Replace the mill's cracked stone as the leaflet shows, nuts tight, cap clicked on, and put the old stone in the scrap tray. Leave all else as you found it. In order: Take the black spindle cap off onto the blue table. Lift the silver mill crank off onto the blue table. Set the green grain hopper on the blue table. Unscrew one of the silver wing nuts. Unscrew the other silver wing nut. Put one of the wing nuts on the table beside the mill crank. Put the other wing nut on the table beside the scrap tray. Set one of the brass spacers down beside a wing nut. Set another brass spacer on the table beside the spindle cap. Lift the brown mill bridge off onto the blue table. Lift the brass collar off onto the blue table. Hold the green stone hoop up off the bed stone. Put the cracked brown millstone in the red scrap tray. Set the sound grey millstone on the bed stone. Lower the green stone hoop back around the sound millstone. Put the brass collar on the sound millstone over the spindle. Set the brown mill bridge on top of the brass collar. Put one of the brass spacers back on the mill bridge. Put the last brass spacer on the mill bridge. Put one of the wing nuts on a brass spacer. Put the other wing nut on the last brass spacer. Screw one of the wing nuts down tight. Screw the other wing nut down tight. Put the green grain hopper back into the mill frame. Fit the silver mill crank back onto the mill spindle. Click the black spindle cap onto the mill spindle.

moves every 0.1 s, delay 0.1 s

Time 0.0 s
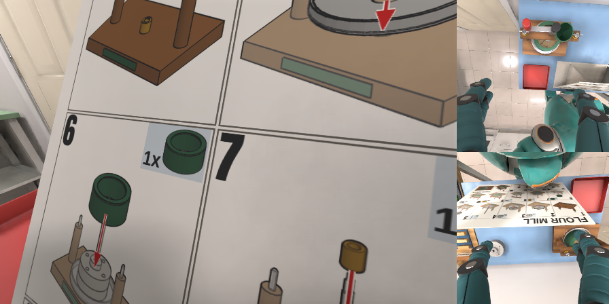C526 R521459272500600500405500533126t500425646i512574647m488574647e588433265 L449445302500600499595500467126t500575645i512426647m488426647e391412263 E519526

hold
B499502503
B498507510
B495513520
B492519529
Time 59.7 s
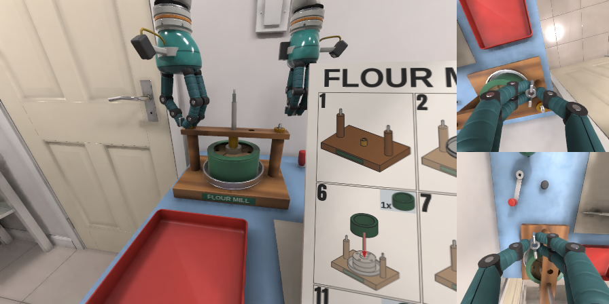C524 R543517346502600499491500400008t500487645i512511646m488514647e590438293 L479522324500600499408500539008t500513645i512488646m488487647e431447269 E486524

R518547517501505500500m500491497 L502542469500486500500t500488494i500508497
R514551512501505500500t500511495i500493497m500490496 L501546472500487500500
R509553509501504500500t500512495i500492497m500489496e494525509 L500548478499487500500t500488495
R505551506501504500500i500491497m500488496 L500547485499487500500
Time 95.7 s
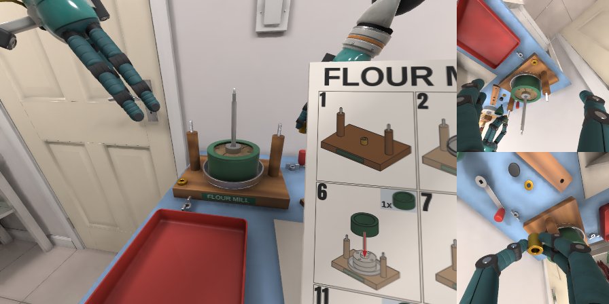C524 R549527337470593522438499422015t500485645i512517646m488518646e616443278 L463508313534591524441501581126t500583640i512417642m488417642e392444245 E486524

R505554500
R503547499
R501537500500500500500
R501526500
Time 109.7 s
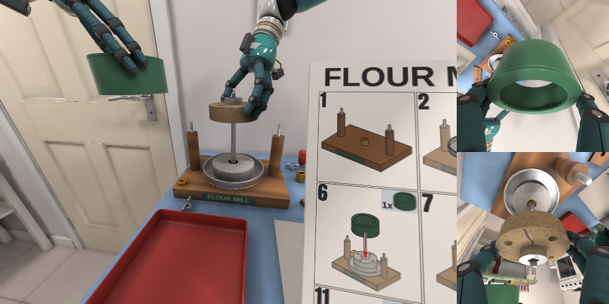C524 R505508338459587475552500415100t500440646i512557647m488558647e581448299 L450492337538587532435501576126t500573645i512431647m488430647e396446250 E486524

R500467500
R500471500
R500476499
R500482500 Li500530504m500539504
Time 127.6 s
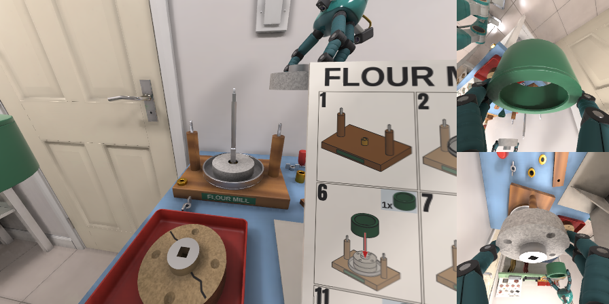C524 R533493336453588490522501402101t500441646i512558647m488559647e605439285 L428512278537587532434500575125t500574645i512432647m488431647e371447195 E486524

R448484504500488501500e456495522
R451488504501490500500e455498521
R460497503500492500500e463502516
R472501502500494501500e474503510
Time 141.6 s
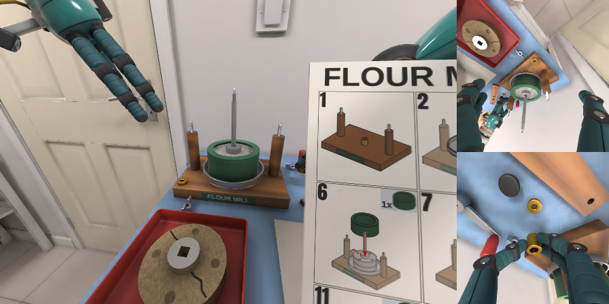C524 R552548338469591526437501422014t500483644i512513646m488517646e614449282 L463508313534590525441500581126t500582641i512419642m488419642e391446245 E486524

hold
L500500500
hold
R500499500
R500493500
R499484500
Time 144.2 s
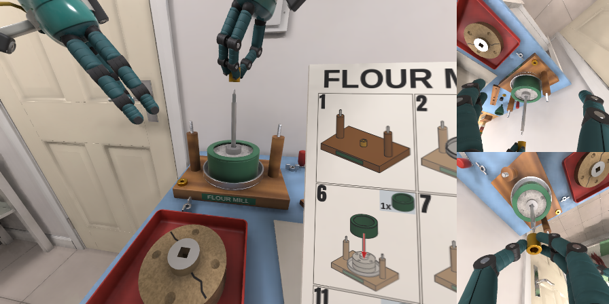C524 R505494337472594520438498422014t500483644i512513646m488517646e585426288 L463509313534591524441501581126t500582641i512419642m488419642e391447245 E486524

hold
hold
R500500500
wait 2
R500501499499500499500
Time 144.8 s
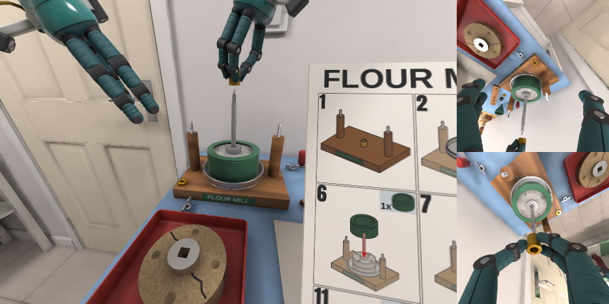C524 R505494337472594520438498422014t500483644i512513646m488517646e585426288 L463509313534591524441501581126t500582641i512419642m488419642e391447245 E486524

R499502499498500499500
R499505499498500499500
R500508500498500499500
R501514500
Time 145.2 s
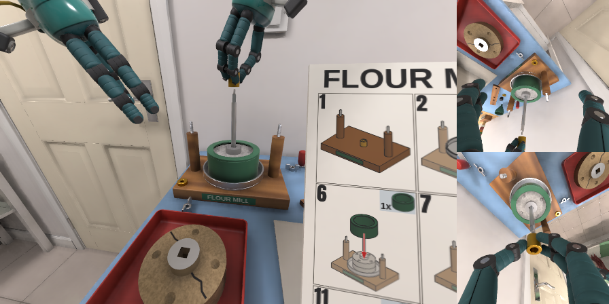C524 R505496337473595517438497422014t500483644i512513646m488517646e583427289 L463509313534591524441501581126t500582641i512419642m488419642e391447245 E486524

R500519500
R500517500
R500512500
R500508500
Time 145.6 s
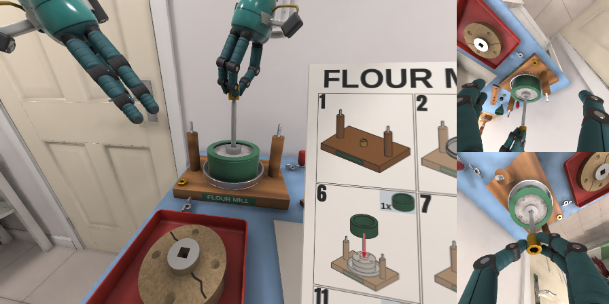C524 R505503337474595517438496422014t500483644i512513646m488517646e583430290 L463509313534591524441501581126t500582641i512419642m488419642e391447245 E486524

R500505500
R500502500
hold
hold
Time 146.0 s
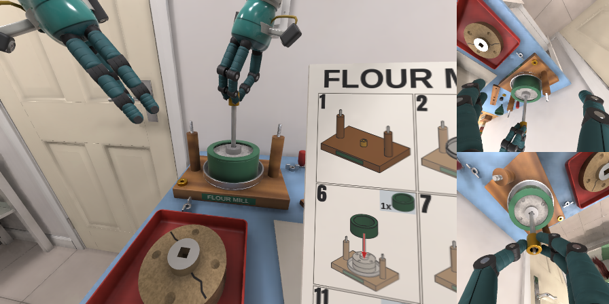C524 R505505337474595517438496422014t500483644i512513646m488517646e583430291 L463509313534591524441501581126t500582641i512419642m488419642e391447245 E486524

R500505499
R500510499499500500500
R500517500
R500521500
R501524500
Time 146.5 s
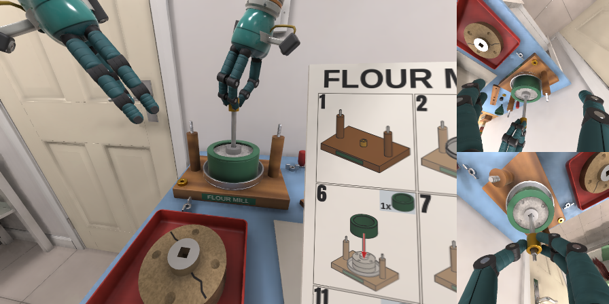C524 R505510337474595516438496422014t500483644i512513646m488517646e582433292 L463509313534591524441501581126t500582641i512419642m488419642e391447245 E486524

R501524500
R500524500
R500524500
R500524500
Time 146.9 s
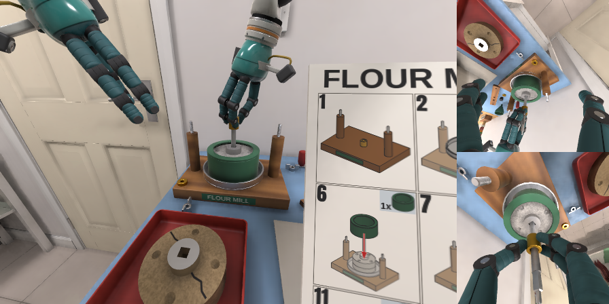C524 R505521337474595516437496422014t500483644i512513646m488517646e581437295 L463509313534591524441501581126t500582641i512419642m488419642e391447245 E486524

R501521500e495506504
R501516500
R500511500
R500506500
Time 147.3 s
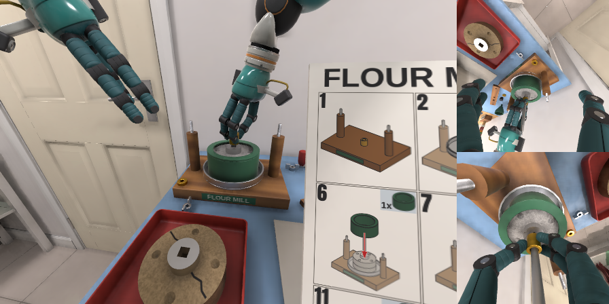C524 R505529337474595516437496422014t500483644i512513646m488517646e579440296 L463509313534591524441501581126t500582641i512419642m488419642e391446245 E486524

R500504500
hold
hold
hold
hold
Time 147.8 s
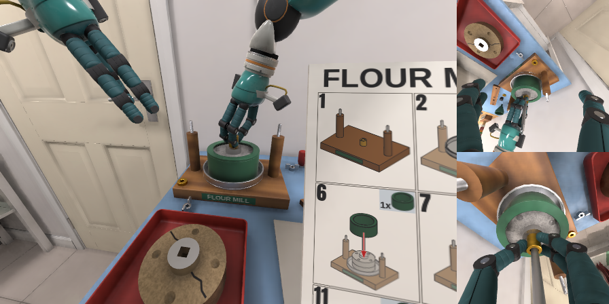C524 R505530337473595516438496422014t500483644i512513646m488517646e579440296 L463509313534591524441501581126t500582641i512419642m488419642e391446245 E486524

R501502500t500508497i500495498m500492497
R501501500t500503499i500498499m500497499
R501500500t500499500i500501500m500501500
Rt500498500i500502500m500502500
Rt500497500i500503500m500503500
R500499500t500496500i500504500m500504500
R500493500t500493500i500510500m500507500
R500485500m500505500
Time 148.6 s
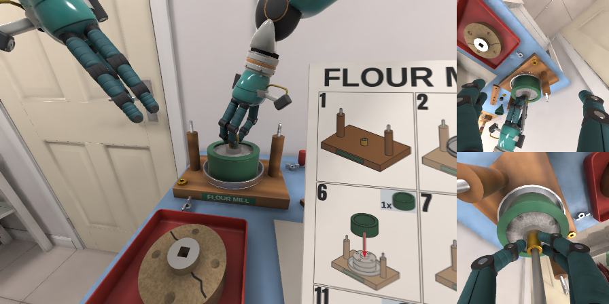C524 R505529337474595516437496422023t500479645i512517646m488521646e580439296 L463509313534591524441501581126t500582641i512419642m488419642e391446245 E486524

R500478500500498499500t500496501
R501472499500496499500
R506466496499494498500
R512464492498491497500t500495500i500505500m500505500
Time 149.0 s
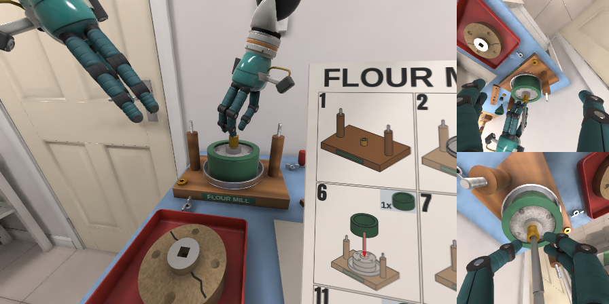C524 R506519337474595515440496420034t500474645i512525646m488525646e583435293 L463509313534591524441501581126t500582641i512419642m488419642e391446245 E486524

R522471486498489496500t500489500i500510500m500510500
R531482482498488496500
R539495479498487496500
R544505479498487495500
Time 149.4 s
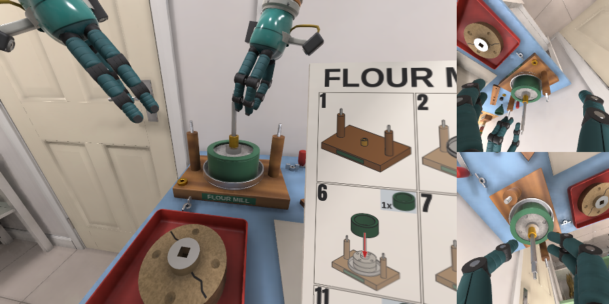C524 R517508330477597509454497411052t500465645i512534646m488534646e594432288 L463509313534591524441501581126t500582641i512419642m488419642e391446245 E486524

R546514481498487495500
R546520483498486495500e530507485
R545524485498486495500
R544525488499486495500
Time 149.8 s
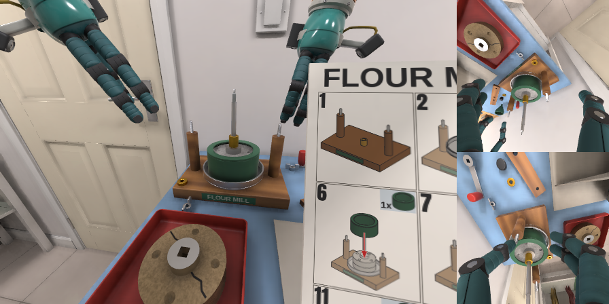C524 R537515322483599503473498404054t500463645i512535646m488535646e608435281 L463509313534591524441501581126t500582641i512419642m488419642e391446245 E486524

R543528490499487495500
R543530492500487495500
R542532495500486495500
R542532498500486495500
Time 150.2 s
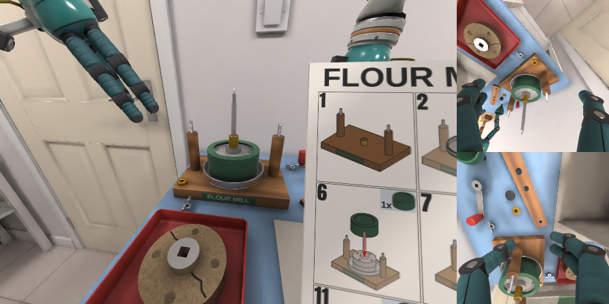C524 R556527318490600499493499400054t500463645i512535646m488535646e617441276 L463509313534591524441501581126t500582641i512419642m488419642e391446245 E486524

R542533500501487495500e511509493
R540533502502487495500
R535530504501488495500
R529526505501489496500
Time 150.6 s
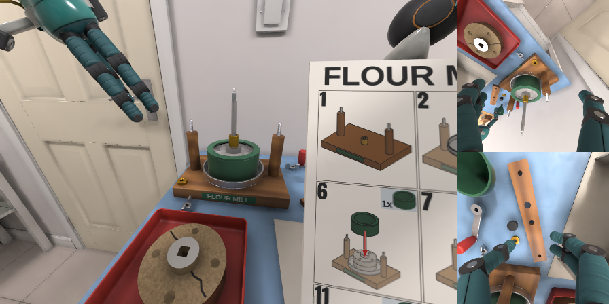C524 R573541319498600499513499401054t500463645i512535646m488535646e621445274 L463508313534591524441501581126t500582641i512419642m488419642e391446245 E486524

R521519506501492497500
R514513505501495498500
R508507503
R505505501500499499500
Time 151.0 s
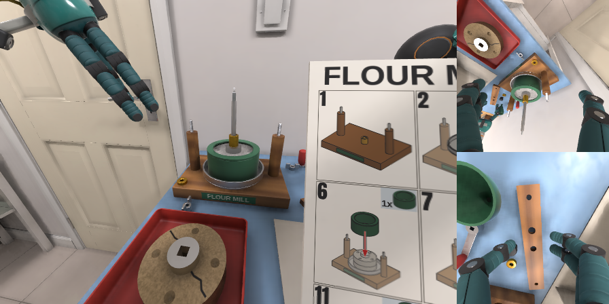C524 R582548321501600500523500403054t500463645i512535646m488535646e621448274 L463508313534591524441501581126t500582641i512419642m488419642e391446245 E486524

R502502501500499500500
hold
hold
R500500500
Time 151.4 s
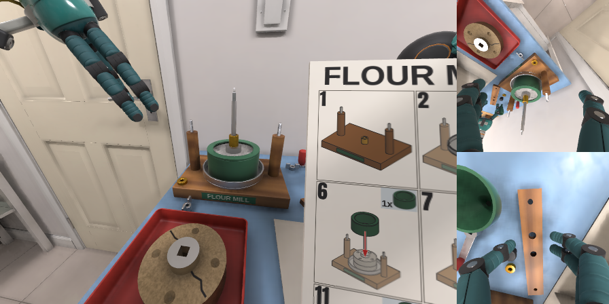C524 R582549321501600500524500403054t500463645i512535646m488535646e621448275 L463508313534591524441501581126t500582641i512419642m488419642e391446245 E486524

R500501500
R500505500
R499509501
R499512500
R500512500t500504500i500496500m500496500
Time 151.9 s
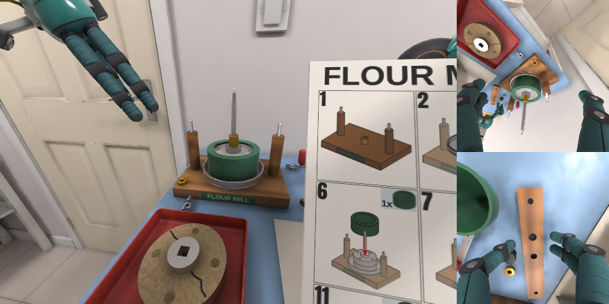C524 R582553321501600500524500403054t500463645i512535646m488535646e620449276 L463508313534591524441501581126t500582641i512419642m488419642e391446245 E486524

R501509500t500505500
R500506500t500505500i500495500m500496500
Rt500505500i500496500m500496500
R500501500t500505500i500496500m500496500
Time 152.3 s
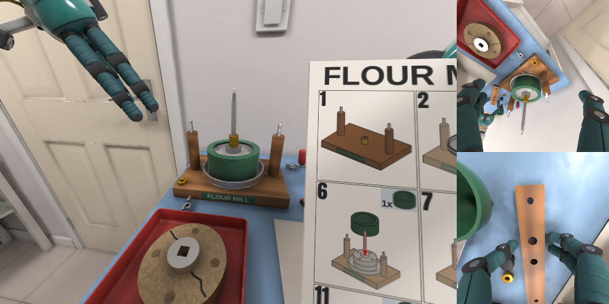C524 R582555321501600500524500403045t500468645i512530646m488531646e620450277 L463508313534591524441501581126t500582641i512419642m488419642e391446245 E486524

Rt500505500i500496500m500496500
Rt500505500i500496500m500496500
Rt500505500i500496500m500496500
Rt500501500i500496500m500496500
Rt500506498i500496499
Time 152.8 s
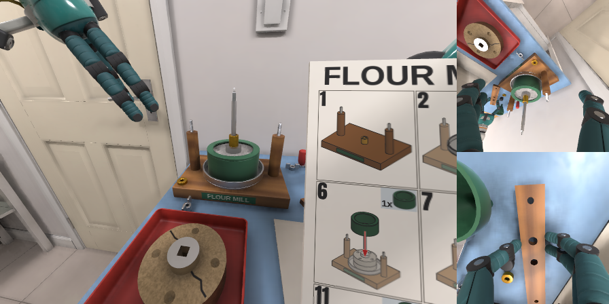C524 R582555321501600500524500403036t500473646i512526646m488526646e620450277 L463508313534591524441501581126t500582641i512419642m488419642e391446245 E486524

Rt500520493i500486496m500487496
Rt500532486i500477492m500478492
Rt500528488i500479493
R500500500t500519491i500485495m500485495
R500496500t500520490i500484495m500484495
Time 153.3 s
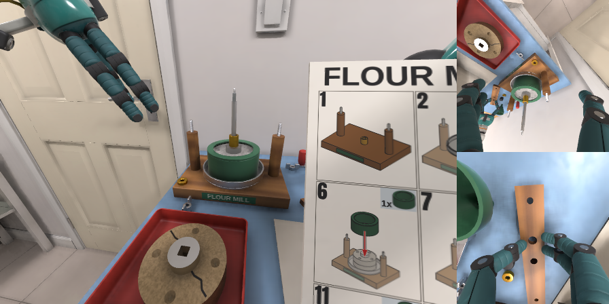C524 R582555321501600500524499403022t500482643i512521645m488521645e620450277 L463508313534591524441501581126t500582641i512419642m488419642e391446245 E486524

R500489500t500521490
R499483500t500522489i500483494m500483494
R499484500
R500489500t500523489i500481493m500481493
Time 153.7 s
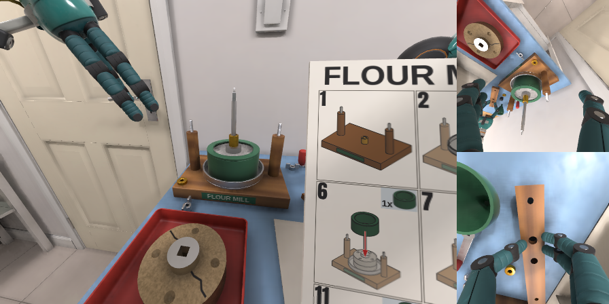C524 R582549321501600500524500403022t500482643i512521645m488521645e622448275 L463508313534591524441501581126t500582641i512419642m488419642e391446245 E486524

R500495500t500524488
Rt500524487i500480492m500480492
hold
Rt500525486i500479491m500479491
R500501500
R500506500
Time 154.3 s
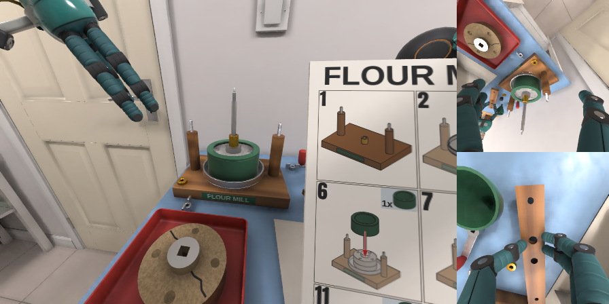C524 R582548321501600500524500403022t500482643i512522645m488522645e622448274 L463508313534591524441501581126t500582641i512419642m488419642e391446245 E486524

R501511500e496502505
R500513500e495502506
R499512500
R500510500
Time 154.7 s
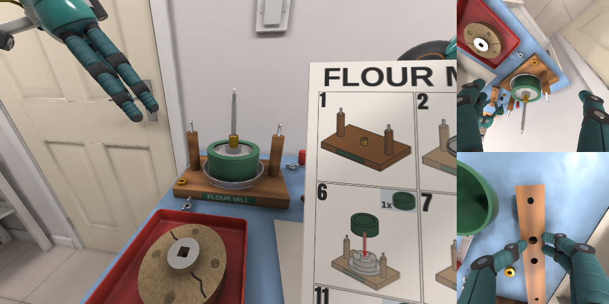C524 R582554321501600500524500403022t500482643i512522646m488522645e620450276 L463508313534591524441501581126t500582641i512419642m488419642e391446245 E486524

R501506500
R500503500
R500501500
hold
hold
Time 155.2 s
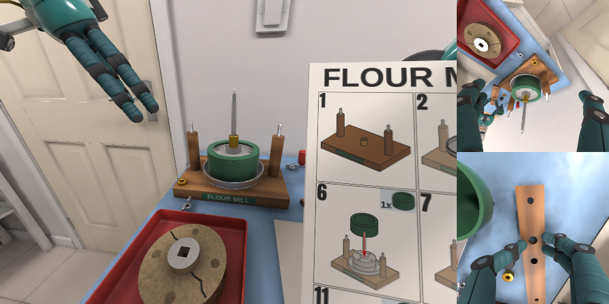C524 R582555321501600500524499403022t500482643i512522645m488522645e620450277 L463509313534591524441501581126t500582641i512419642m488419642e391446245 E486524

R500500500t500522489i500482493m500482493
R501499500t500507497i500494498m500494498
Rt500488502i500509501m500509501
Rt500481502i500514501m500514501
R500499500t500479502i500516501m500515501
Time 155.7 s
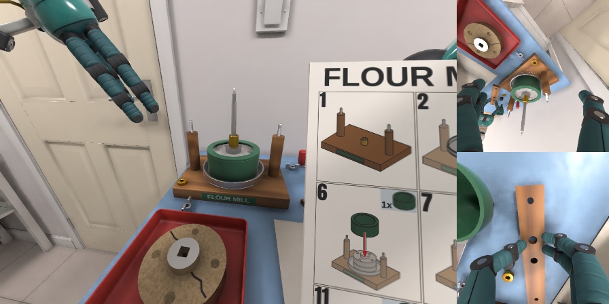C524 R582555321501600500524500403036t500474645i512527646m488527646e620450277 L463508313534591524441501581126t500582641i512419642m488419642e391446245 E486524

Rt500489501i500509501m500509501
Ri500503500
Rm500501500
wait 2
R501503500
R501506500t500504500i500496500m500496500
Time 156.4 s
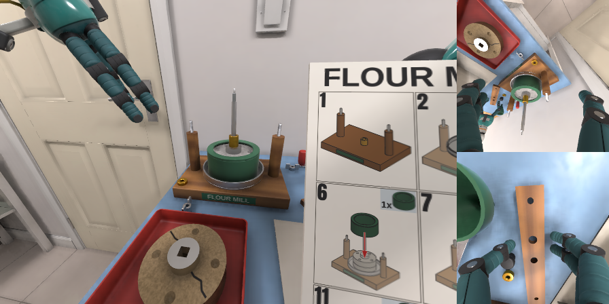C524 R583555321501600500524500403055t500463645i512535647m488536647e620450277 L463508313534591524441501581126t500582641i512419642m488419642e391446245 E486524

R501506500t500505500i500495500m500495500
R501505500t500505500i500495500m500495500
Rt500505500i500495500m500495500
Rt500505500i500495500m500495500
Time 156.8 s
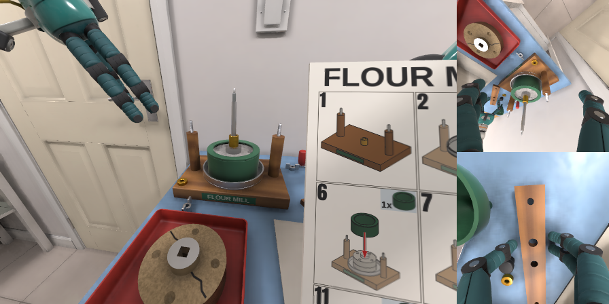C524 R583557321501600500524500403046t500467646i512531647m488531647e620451277 L463509313534591524441501581126t500582641i512419642m488419642e391446245 E486524

Rt500505500i500495500m500495500
Rt500505500i500495500m500495500
Rt500505500i500495500m500495500
Rt500501500i500499500m500499500
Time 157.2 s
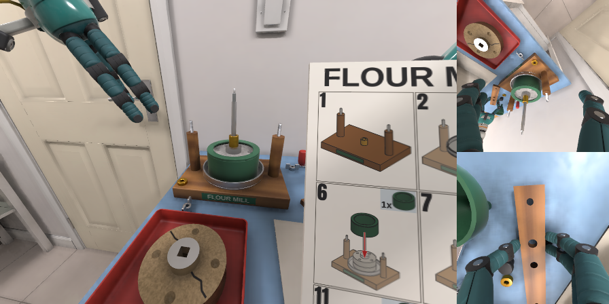C524 R583557321501600500524500403037t500472646i512526647m488526647e620451277 L463509313534591524441501581126t500582641i512419642m488419642e391446245 E486524

Rt500514495i500490497m500490497
Rt500527489i500480493m500480493
Rt500535483i500473489m500473489
Rt500533484m500474490
R500497500t500533484i500473490m500473490
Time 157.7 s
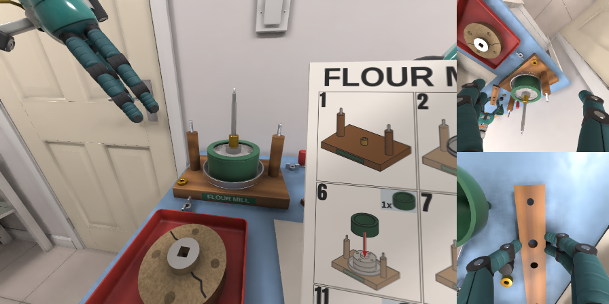C524 R583557321501600500524500403033t500475645i512525646m488525646e620451277 L463509313534591524441501581126t500582641i512419642m488419642e391446245 E486524

R500494500
R499488500
R499483500
R500484500
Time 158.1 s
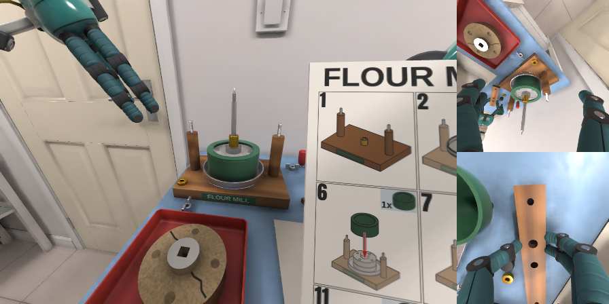C524 R583554321501600500524500403033t500475645i512525646m488525646e621449276 L463508313534591524441501581126t500582641i512419642m488419642e391446245 E486524

R500489500
R500495500
hold
hold
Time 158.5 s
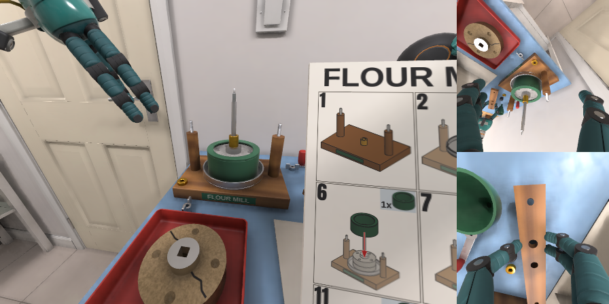C524 R583550321501600500524500403033t500475645i512525646m488525646e622448274 L463509313534591524441501581126t500582641i512419642m488419642e391446245 E486524

R499493500500501500500
R496484499500502500500
R490472497500503500500
R483464495500504500500e501487493 L500500500
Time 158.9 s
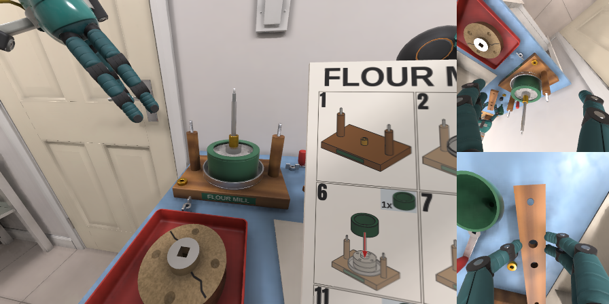C524 R582545321502600500522500402033t500475645i512525646m488525646e623446272 L463508313534591524441501581126t500582641i512419642m488419642e391446245 E486524

R474460494500506500500e497483496
R467459493500506500500
R463461495499506500500
R461462497499506501500
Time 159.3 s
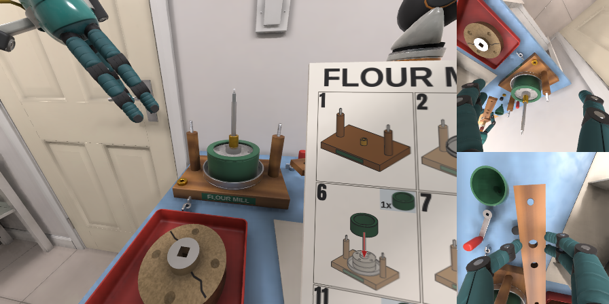C524 R570528318502600500514500401033t500475644i512525646m488525646e620440273 L463509313534591524441501581126t500582641i512419642m488419642e391446245 E486524

R459464499499506501500
R458466502500506500500
R457467505500506500500e470481516
R457468508500506501500
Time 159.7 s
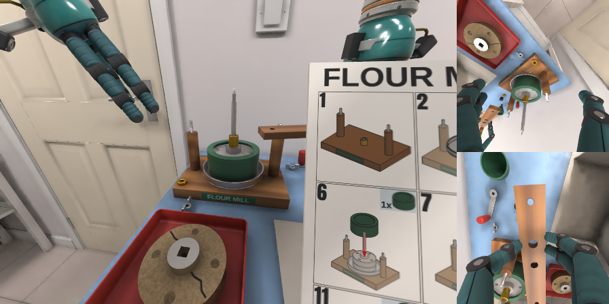C524 R552513318501600500505500400033t500475644i512525646m488525646e609433278 L463508313534591524441501581126t500582641i512419642m488419642e391446245 E486524

R457469511500506501500
R457470514500506501500
R457473517500506500500
R458475521500506500500
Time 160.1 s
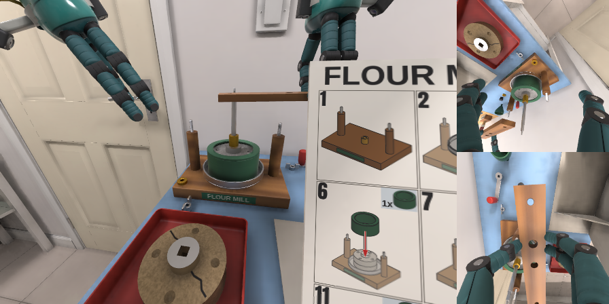C524 R534499323500600500496500400033t500475644i512525646m488525646e594427285 L463508313534591524441501581126t500582641i512419642m488419642e391446245 E486524

R460479524500506501500
R464485525500506501500
R473496521500505501500
R483506516
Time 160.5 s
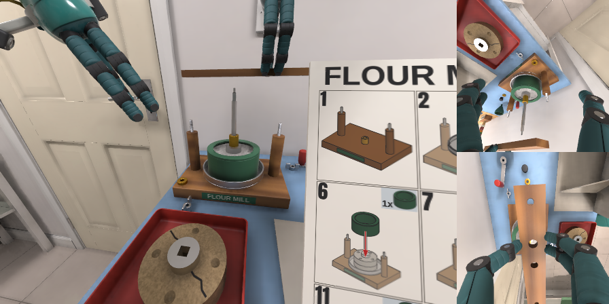C524 R517491333499600499487499401033t500475644i512525646m488525646e577427291 L463508313534591524441501581126t500582641i512419642m488419642e391446245 E486524

R493510509501501500500e489503503
R498510503501501500500
R500506500
R501507500
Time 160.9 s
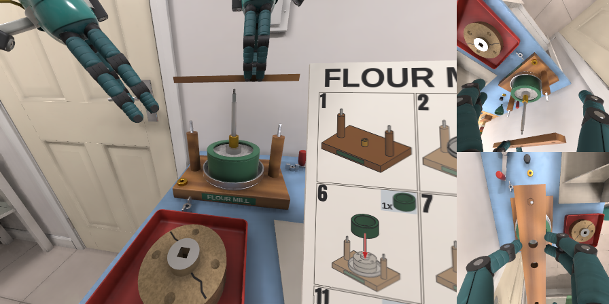C524 R514496336499600499485499401033t500475644i512525646m488525646e574429292 L463509313534591525441500581126t500582641i512419642m488419642e391447245 E486524

hold
R500500500
hold
hold
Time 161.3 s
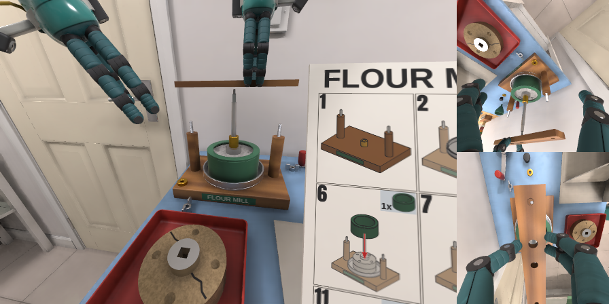C524 R514497336499600499485499401033t500475644i512525646m488525646e574429292 L463509313534591524441501581126t500582641i512419642m488419642e391447245 E486524

R500504500500500501500
R500508500499500502500t500532485i500472489m500472489
R501510500
R500510500
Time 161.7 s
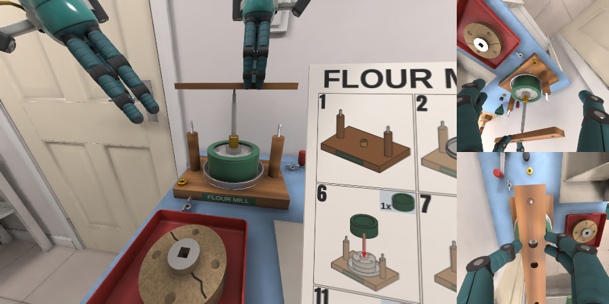C524 R514499336498600498485498401033t500475645i512525646m488525646e575431293 L463509313534591524441501581126t500582641i512419642m488419642e391447245 E486524

R500509500
R500506500
R500502500
hold
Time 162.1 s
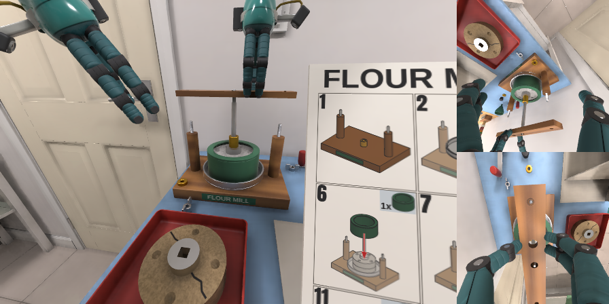C524 R514502336498600498485498401033t500475645i512525646m488525646e575432293 L463509313534591524441501581126t500582641i512419642m488419642e391447245 E486524

hold
R500504500
R500507500
R500509500
R500508500
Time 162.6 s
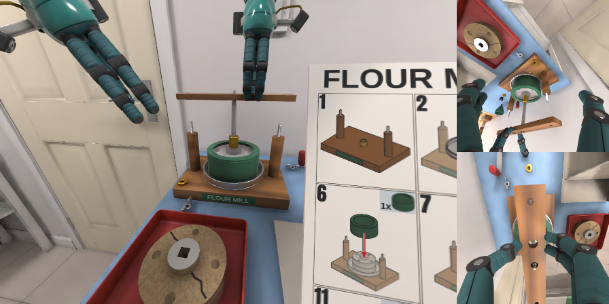C524 R514504336498600498485498401033t500475645i512525646m488525646e575433294 L463509313534591524441501581126t500582641i512419642m488419642e391447245 E486524

R500506500
R500504500
hold
hold
